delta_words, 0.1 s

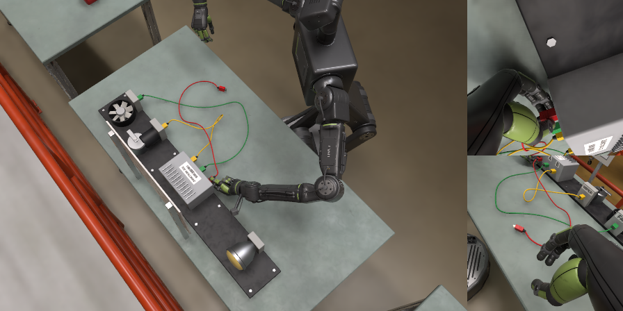R -161 1625 1321, 30 95 -10, -30 0 -96, 28, tips 15 25 124, 24 68 125, 6 68 125, -10 40 66, -21 39 60. L -148 1731 658, -85 6 52, -9 -100 -2, 11, tips 12 -34 124, 23 -60 125, 6 -61 125, -10 -43 56, -22 -42 51. Base. Camera 1787, -3 91 41, 100 3 0

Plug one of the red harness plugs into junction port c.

R right 0 open 1t500500500i500500500m500500500r500500500l500500500 L down 1 away 1 tipaway 0 open 5t500502500i500498500m500498500r500500499l501501501 B500500500
